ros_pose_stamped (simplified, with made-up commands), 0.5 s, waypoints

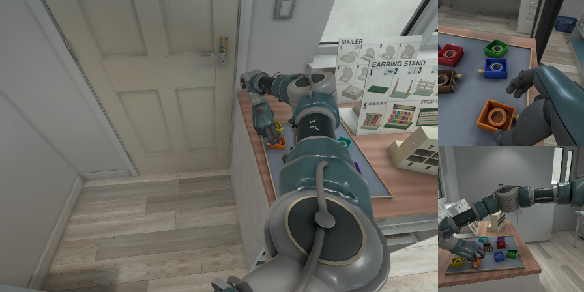R 284 -622 890, -41 -28 -87, -56 83 0, 59, tips 15 10 125, 24 84 125, 6 84 125, -10 40 66, -21 39 60. Base. Head -50 48. Camera 103 -67 1422, 43 -51 -74, -77 -64 0
pose: {position: {x: 0.2842, y: -0.6223, z: 0.8899}, orientation: {x: 0.280, y: -0.925, z: 0.076, w: 0.247}}
gripper: {position: 0.0590}
thumb: {thumb_x: 0.0149, thumb_y: 0.0100, thumb_z: 0.1247}
index: {index_x: 0.0235, index_y: 0.0839, index_z: 0.1253}
middle: {middle_x: 0.0063, middle_y: 0.0841, middle_z: 0.1250}
ring: {ring_x: -0.0098, ring_y: 0.0400, ring_z: 0.0660}
little: {little_x: -0.0214, little_y: 0.0389, little_z: 0.0596}
base: {forward: 0.0000, left: 0.0000, turn_left: 0.000}
head: {pan: -0.872, tilt: 0.833}

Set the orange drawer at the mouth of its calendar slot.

pose: {position: {x: 0.2845, y: -0.6226, z: 0.8624}, orientation: {x: 0.280, y: -0.925, z: 0.076, w: 0.247}}
gripper: {position: 0.0592}
thumb: {thumb_x: 0.0150, thumb_y: 0.0099, thumb_z: 0.1247}
index: {index_x: 0.0243, index_y: 0.0840, index_z: 0.1253}
middle: {middle_x: 0.0063, middle_y: 0.0838, middle_z: 0.1254}
ring: {ring_x: -0.0097, ring_y: 0.0406, ring_z: 0.0653}
little: {little_x: -0.0214, little_y: 0.0395, little_z: 0.0591}
